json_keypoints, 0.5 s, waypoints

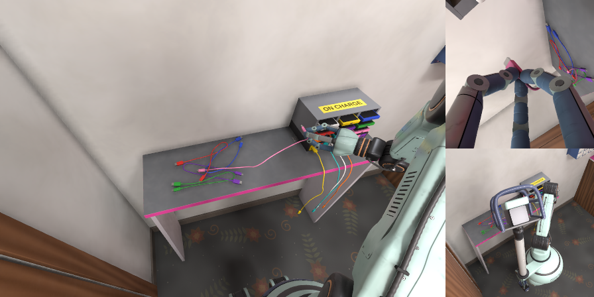R 450 -235 1010, 77 59 -24, -63 66 -40, 2, tips 0 -10 148, 6 6 146, -5 6 146. Base. Head -15 50. Camera 47 190 1524, 62 -17 -77, -26 -97 0
{"arm": {"points": [357.6, -306.0, 1038.8, 456.7, -241.8, 1014.7, 443.0, -227.6, 1006.0], "thumb": [0.0, -10.2, 147.6], "index": [6.2, 5.7, 146.1], "middle": [-5.4, 5.6, 145.8]}, "base": [0.0, 0.0, 0.000], "head": [-0.263, 0.873]}

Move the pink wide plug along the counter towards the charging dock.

{"arm": {"points": [360.5, -309.6, 1029.0, 458.3, -239.9, 1019.6, 445.4, -225.6, 1014.2], "thumb": [0.0, -4.0, 145.2], "index": [2.1, 0.3, 142.8], "middle": [4.5, -6.9, 136.6]}}
